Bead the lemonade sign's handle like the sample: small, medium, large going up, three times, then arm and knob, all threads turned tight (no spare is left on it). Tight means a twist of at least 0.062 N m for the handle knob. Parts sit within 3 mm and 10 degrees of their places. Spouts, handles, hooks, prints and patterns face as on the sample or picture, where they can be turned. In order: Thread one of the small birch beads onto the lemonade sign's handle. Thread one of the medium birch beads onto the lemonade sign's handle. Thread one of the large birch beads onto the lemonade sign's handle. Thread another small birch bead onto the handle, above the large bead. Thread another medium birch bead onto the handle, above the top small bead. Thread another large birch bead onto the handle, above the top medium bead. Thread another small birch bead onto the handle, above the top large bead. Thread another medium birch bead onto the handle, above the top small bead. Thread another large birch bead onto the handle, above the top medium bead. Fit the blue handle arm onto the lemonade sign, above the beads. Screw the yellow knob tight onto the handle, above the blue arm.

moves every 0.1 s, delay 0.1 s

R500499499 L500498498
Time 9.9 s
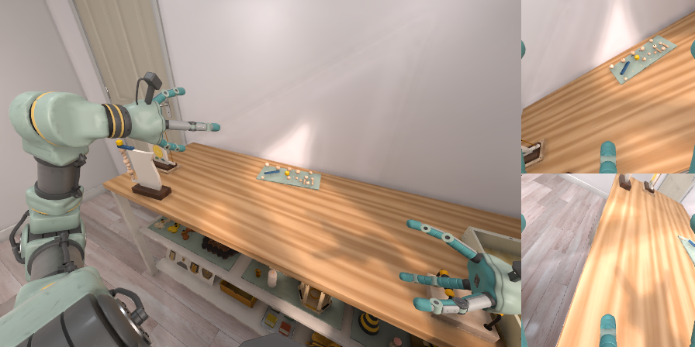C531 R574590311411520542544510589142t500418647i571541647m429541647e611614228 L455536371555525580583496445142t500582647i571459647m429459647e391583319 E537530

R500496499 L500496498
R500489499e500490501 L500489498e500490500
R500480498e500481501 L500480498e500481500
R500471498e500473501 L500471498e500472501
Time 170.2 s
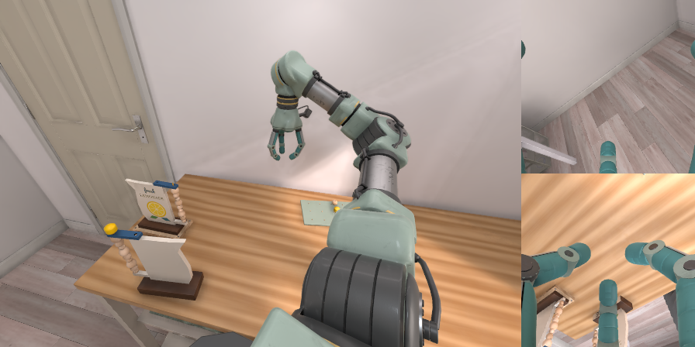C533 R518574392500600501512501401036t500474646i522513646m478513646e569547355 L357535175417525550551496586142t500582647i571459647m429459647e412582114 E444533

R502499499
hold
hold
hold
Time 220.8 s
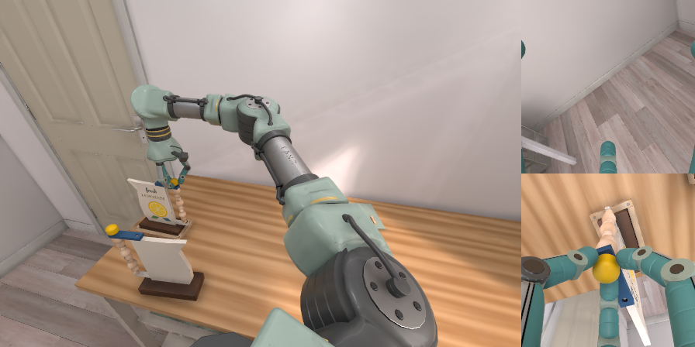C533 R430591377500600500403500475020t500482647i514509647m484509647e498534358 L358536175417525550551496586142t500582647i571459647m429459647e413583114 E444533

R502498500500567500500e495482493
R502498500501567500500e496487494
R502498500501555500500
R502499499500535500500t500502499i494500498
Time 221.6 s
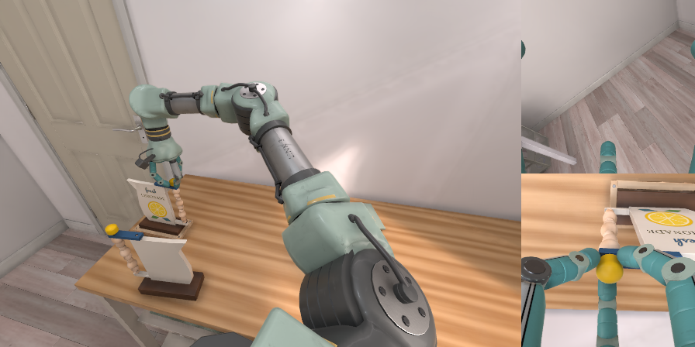C533 R430591377500600500425500566020t500483646i516509647m483509647e497529357 L358536175417525550551496586142t500582647i571459647m429459647e413583114 E444533

Rt500502499i490499496m508495496
R502498500500502500500t500505497i487497494m511493494
R502499500500506500500i486497494m512493494
R502498500500519500500t500505498e498503500
R501498500501532500500i487498495
R502498500501542501500t500504499m510493495e498503501
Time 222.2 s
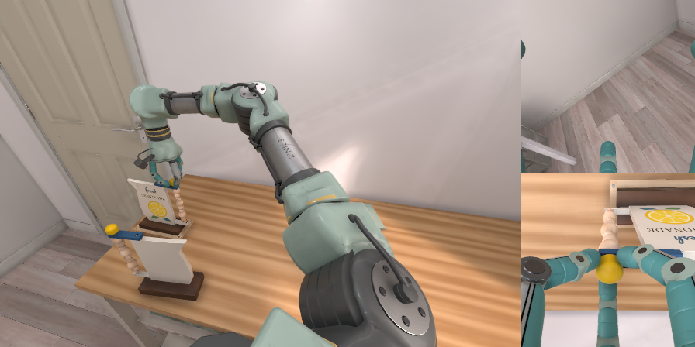C533 R430591377501600500433500574019t500484646i516508647m485510647e497529357 L358536175417525550551496586142t500582647i571459647m429459647e413583114 E444533

R502498500501543500500i485500494
R502498500500532501500t500504498i488499495e498503501
Rt500506497i488496494m507491495
hold
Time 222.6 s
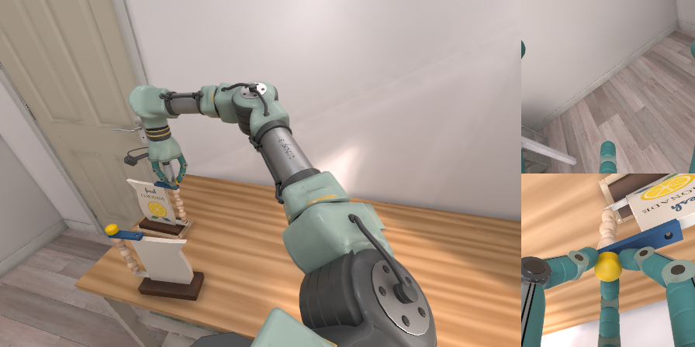C533 R430591377500600500470500595019t500482647i514511647m487509646e498529357 L358536175417525550551496586142t500582647i571459647m429459647e413583114 E444533

R502498500500502500500
hold
Rt500508497i489494495m506494497
Ri491491495
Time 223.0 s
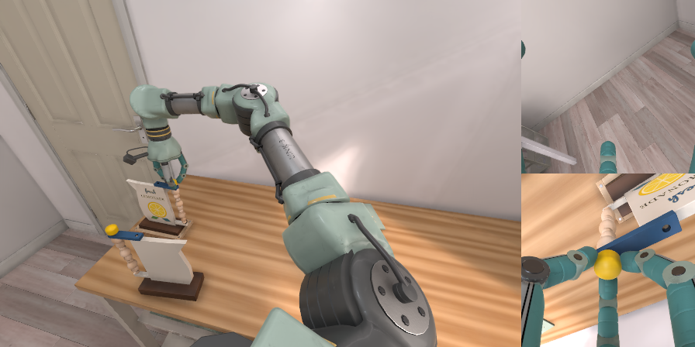C533 R430591377500600500473500596018t500481647i512513646m487507645e498529357 L358536175417525550551496586142t500582647i571459647m429459647e413583114 E444533

R501498499500507500500t500507497i494491496m504496498
R501498499500526500500t500506497i495491496m503497498e497501499
R502499499500545500500t500505498i496492497m502498499e497502500
R502499500500558500500m501498499e498501499
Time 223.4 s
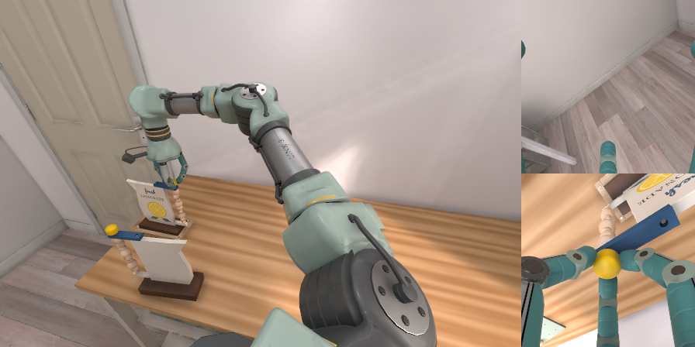C533 R429591377501600500488500599019t500480647i514511647m487507645e497529357 L358536175417525550551496586142t500582647i571459647m429459647e413583114 E444533

R502499500501563500500t500505498i495495498m500499500
R501499500501564500500i494497498
R501498499501557501500
R502498500500538501500m502498499
